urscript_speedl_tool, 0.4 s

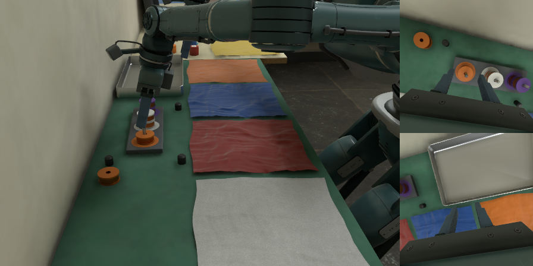R -50 336 1217, -25 97 -1, -5 0 100, 40. L -130 371 832, -26 97 -1, -5 0 100, 56. Base. Camera 449, -1 45 89, 100 1 0

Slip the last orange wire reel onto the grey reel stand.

speedl(in_tool([0.000, 0.000, 0.000, 0.00, 0.00, 0.00]), a=5) # right
rq_move(162) # right
speedl(in_tool([0.065, -0.119, -0.037, 0.00, 0.00, 0.00]), a=5) # left
rq_move(125) # left
set_base([0.000, 0.000, 0.000])
